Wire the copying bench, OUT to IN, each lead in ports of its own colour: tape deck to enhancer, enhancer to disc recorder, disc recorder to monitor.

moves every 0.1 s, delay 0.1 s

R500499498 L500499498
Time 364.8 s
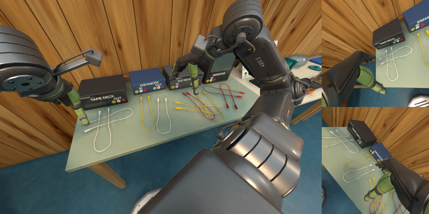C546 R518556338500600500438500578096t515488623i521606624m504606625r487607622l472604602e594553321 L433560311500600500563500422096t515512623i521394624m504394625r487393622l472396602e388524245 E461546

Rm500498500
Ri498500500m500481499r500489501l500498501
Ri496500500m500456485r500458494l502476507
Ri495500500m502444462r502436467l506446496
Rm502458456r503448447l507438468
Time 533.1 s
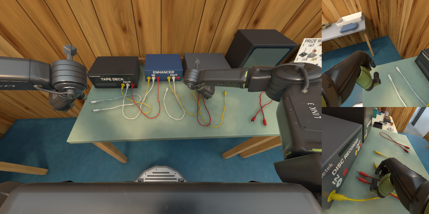C554 R562622367507591540599500483007t518531606i518563608m507544574r490540566l479539559e585549307 L412583325493591540598499518007t517469606i518437608m506456574r490460566l478461560e379515277 E500554

R502511500
R501506499
Ri499502501
R501501499
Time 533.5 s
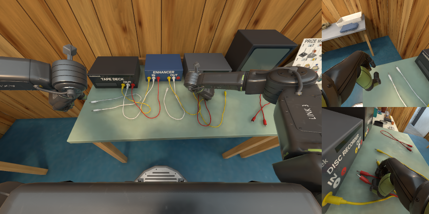C554 R562624368507591540599500483006t518531606i518562607m507544574r490540566l479539559e585551308 L412583325493591540598499518007t517469606i518437608m506456574r490460566l478461560e379515278 E500554

Rt499500501i499502501
hold
Ri499502501
hold
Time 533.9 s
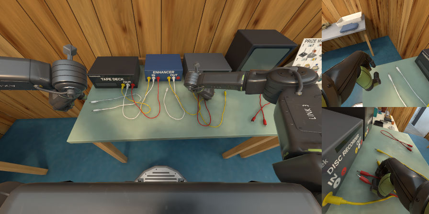C554 R562624368507591540599500483006t518531606i518562607m507544574r490540566l479539559e585551308 L412583325493591540598499518007t517469606i518437608m506456574r490460566l478461560e379515278 E500554

hold
Rt499503501i500498501
Rt499505500i500496500
Rt500505500i501495500
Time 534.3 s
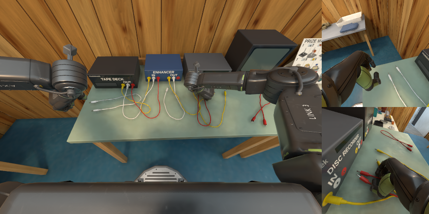C554 R562624368507591540599500483004t518533607i518561608m507544574r490540566l479539559e585551308 L412583325493591540598499518007t517469606i518437608m506456574r490460566l478461560e379515278 E500554

Ri501495500
Ri501495500
Ri500495500
Rt499497500i500495500
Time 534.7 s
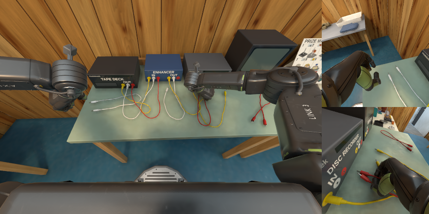C554 R562624368507591540599500483000t518536606i519555608m507544574r490540566l479539559e585551308 L412583325493591540598499518007t517469606i518437608m506456574r490460566l478461560e379515278 E500554

Ri500496500
Ri500496499
Ri501496499
Ri501496499
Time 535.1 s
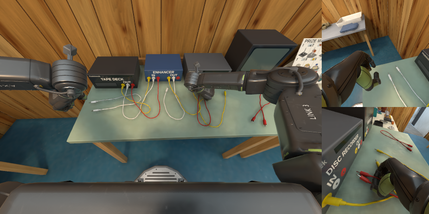C554 R562625368507591540599500483000t518534606i519551607m507544574r490540566l479539559e585551308 L412583325493591540598499518007t517469606i518437608m506456574r490460566l478461560e379515278 E500554

Rt499501500i500499500
Rt500505499i500497498m500500497r500501498l500500498
Rt500506498i501496497r500500497l501500497
Rm500500497
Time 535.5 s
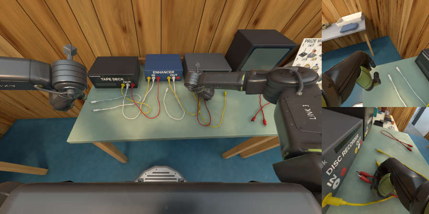C554 R562625368507591540599500483000t518535605i519550607m507544572r490540564l479539558e585551308 L412583325493591540598499518007t517469606i518437608m506456574r490460566l478461560e379515278 E500554

Rm500500497r500500497l501501497
Rm500500497r500500497
Rm500500497l500500498
Rm500500497r500500497l500500498
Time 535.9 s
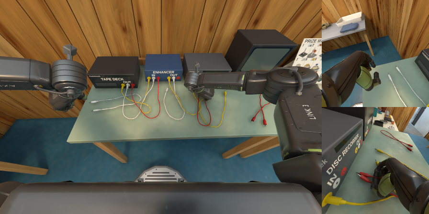C554 R562625368507591540599500483000t518535605i521550607m507544569r491540561l479540555e585551308 L412583325493591540598499518007t517469606i518437608m506456574r490460566l478461560e379515278 E500554

Rm500500497l500500498
Rm500500497r500501497l500501498
R501494498m500500497l500501498
R501486497500501500500
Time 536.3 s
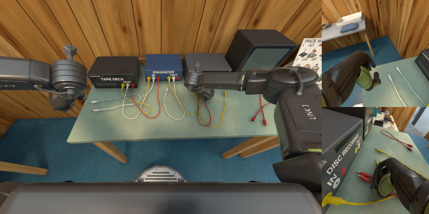C554 R562624367507591540599500483000t518535605i521550607m507544565r491541558l479541552e585550307 L412583325493591540598499518007t517469606i518437608m506456574r490460566l478461560e379515278 E500554

R504482491500502500500t499503499i499496498m500501498r499501499l500501499
R507483483500504500500t499502500i499498499m500501500r499502500l500500501
R510488476500506500500m500500502r499501501l500500502
R511495471500507500500i501497498m500500503r500500502
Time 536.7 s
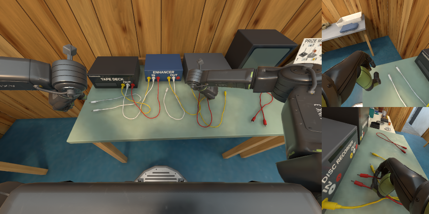C554 R565618361509591540597500477000t518535606i519551608m507544564r490542557l478541552e590547305 L412583325493591540598499518007t517469606i518437608m506456574r490460566l478461560e379515277 E500554

R512498468500507500500m500499503r500499502l501499502
R513499468500507500500t500503499i501496498
R512502470500507500500t500502499i500497498
R509506473500506500500r500500501
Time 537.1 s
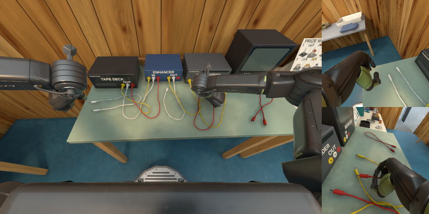C554 R570618347513591539594501467000t518536606i520550608m507544567r490541560l479540554e597547300 L412583325493591540598499518007t517469606i518437608m506456574r490460566l478461560e378515278 E500554

R506510479500504500500m500500501
R502513486499502500500
R500510493
hold
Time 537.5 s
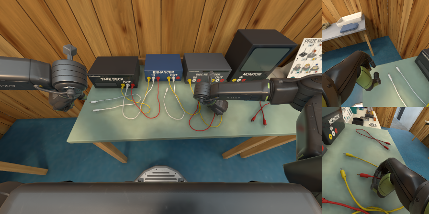C554 R571623341515591538593500463000t518535606i519551608m507543568r490541560l479540554e599550299 L412583325493591540598499518007t517469606i518437608m506456574r490460566l478461560e378515278 E500554

R500499499
hold
hold
hold
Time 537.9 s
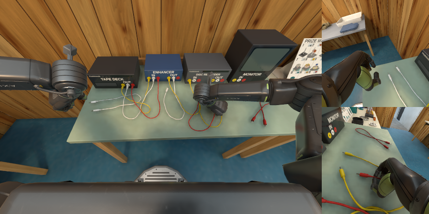C554 R571623341514592538593500463000t518535606i519551608m507543568r490541560l479540554e599550299 L412583325493591540598499518007t517469606i518437608m506456574r490460566l478461560e379515278 E500554

R500499499l500500501
R500498498t499500500i500502499m500500502r500500502l500500502
R500496497t500498500i499509500m500499504r500501503
R499492497t499496500i498511500m500498504r500500504e500492501
R499484497i499510500m499499503r500500502l500500502e499480501
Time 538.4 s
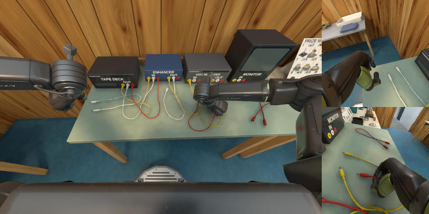C554 R571621340514592538593500463000t518534606i519556607m507543571r490542562l479540556e599548299 L412583325493591540598499518007t517469606i518437608m506456574r490460566l478461560e378516277 E500554

R498475500i499505500m499500502r500500502e498475501
R491470510501498500500r500499501l500500502e489471506
R482473520500495500500m500501501e482476510
R474482531500493500500m500501501r500499501e475488515
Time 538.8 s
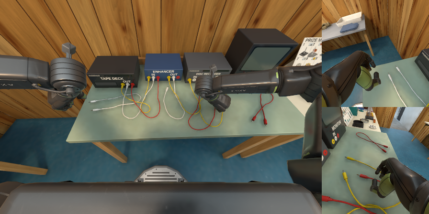C554 R568611343514591539594501466006t517531606i518563608m506542573r490541565l478540558e595536302 L412582325493591540598499518007t517469606i518437608m506456574r490460566l478461560e378515278 E500554

R469494537500492500500l500499501e469499518
R471503539500492500500i500499500m500501501e467504518
R477508538500494500500
R487510531501496500500l501500500
